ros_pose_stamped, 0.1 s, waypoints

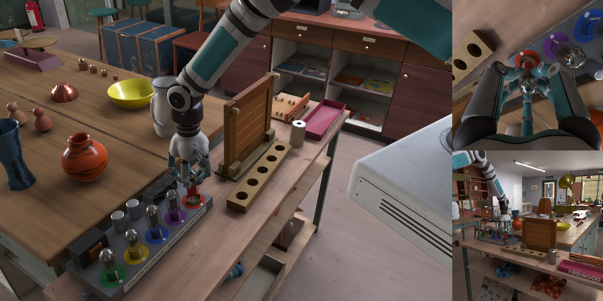R 571 305 126, 0 0 -100, 89 46 0, 29, tips 0 -22 145, 22 -6 146, 14 19 146, -13 18 146, -20 -6 146. Base. Camera -105 638 746, 68 -45 -58, -55 -83 0
pose: {position: {x: 0.5706, y: 0.3050, z: 0.1261}, orientation: {x: 0.521, y: 0.853, z: 0.000, w: 0.001}}
gripper: {position: 0.0293}
thumb: {thumb_x: 0.0000, thumb_y: -0.0220, thumb_z: 0.1454}
index: {index_x: 0.0224, index_y: -0.0060, index_z: 0.1458}
middle: {middle_x: 0.0140, middle_y: 0.0188, middle_z: 0.1464}
ring: {ring_x: -0.0134, ring_y: 0.0182, ring_z: 0.1459}
little: {little_x: -0.0204, little_y: -0.0063, little_z: 0.1457}
base: {forward: 0.0000, left: 0.0000, turn_left: 0.000}

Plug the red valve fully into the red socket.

pose: {position: {x: 0.5705, y: 0.3050, z: 0.1011}, orientation: {x: 0.520, y: 0.854, z: -0.001, w: 0.001}}
gripper: {position: 0.0286}
thumb: {thumb_x: 0.0000, thumb_y: 0.0141, thumb_z: 0.1168}
index: {index_x: -0.0246, index_y: 0.0060, index_z: 0.0988}
middle: {middle_x: -0.0159, middle_y: -0.0218, middle_z: 0.0972}
ring: {ring_x: 0.0166, ring_y: -0.0198, ring_z: 0.0989}
little: {little_x: 0.0246, little_y: 0.0087, little_z: 0.0997}
base: {forward: 0.0000, left: 0.0004, turn_left: 0.000}
